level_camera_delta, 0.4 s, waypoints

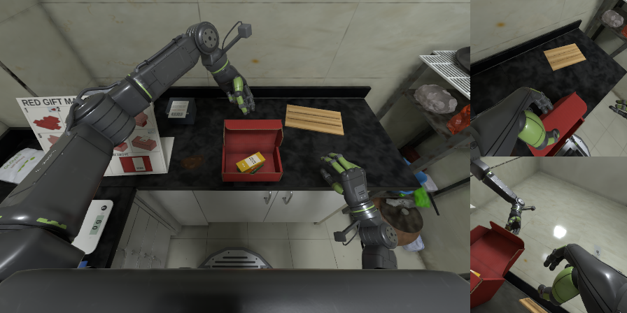R 286 478 298, -32 36 87, -14 -93 34, 36, tips 15 21 124, 24 72 125, 6 73 125, -10 40 66, -21 39 59. L 39 375 446, 37 71 -60, -32 -51 -80, 39, tips 15 -20 124, 24 -74 125, 6 -74 125, -10 -40 66, -22 -39 60. Base. Head 0 55. Camera 1413, 0 82 57, 100 0 0

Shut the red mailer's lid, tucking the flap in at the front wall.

R500500500500500500501t500500500i500500500r500500500l501500500 L511532508495500498501t500500500i500500500m500500500r500500500l501500500 B500500500
